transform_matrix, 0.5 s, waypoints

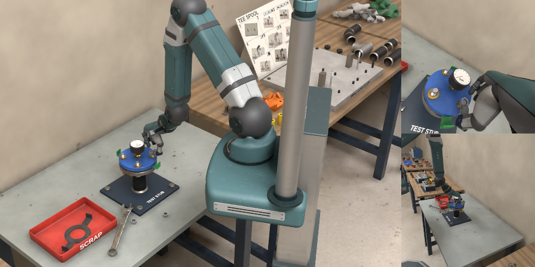R 419 -241 169, 6 7 -100, 73 -68 0, 18, tips 17 24 107, 17 70 108, 6 43 73. Base. Camera -112 1333 1333, 19 -81 -55, -97 -23 0
matrix: 0.681 0.729 0.059 0.419 0.727 -0.684 0.065 -0.241 0.088 -0.002 -0.996 0.169; gripper: 0.018; thumb: 0.017 0.024 0.107; index: 0.017 0.070 0.108; middle: 0.006 0.043 0.073
base: 0.000 0.000 0.000

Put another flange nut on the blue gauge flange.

matrix: 0.391 0.903 -0.178 0.380 0.918 -0.397 0.004 -0.177 -0.067 -0.166 -0.984 0.252; gripper: 0.017; thumb: 0.017 0.024 0.106; middle: 0.006 0.043 0.074
